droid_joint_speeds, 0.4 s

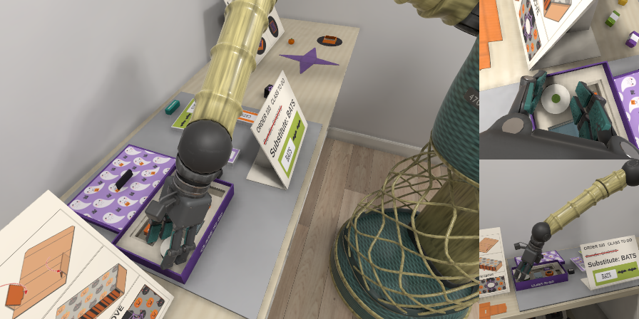R joints 106 9 57 85 86 41 52, 880 168 61, 42 25 -87, 51 -86 0, 55. Torso joints 596. Base. Camera 760 438 561, -7 -70 -71, -99 12 -2

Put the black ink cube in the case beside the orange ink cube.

[0.11, 0.09, 0.04, 0.11, 0.03, 0.02, -0.05, 0.50, 0.000, 0.000, 0.000, 0.000]
